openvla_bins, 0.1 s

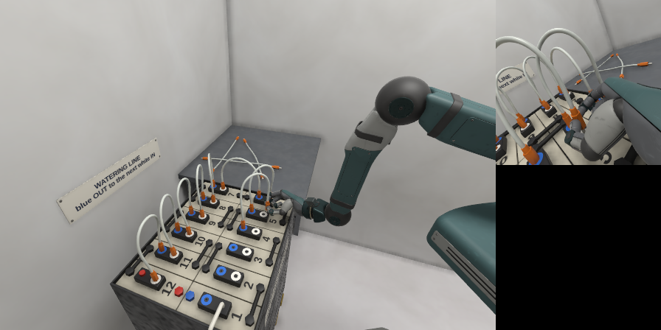R 58 147 810, -92 37 10, -15 -58 80, 1, tips 19 35 106, 19 57 109, 6 45 63. Base. Camera 1479, -1 -84 -54

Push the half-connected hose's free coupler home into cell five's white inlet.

125 128 129 133 127 129 0 128 128 128 128 128 128 128 128 128 128 128 128
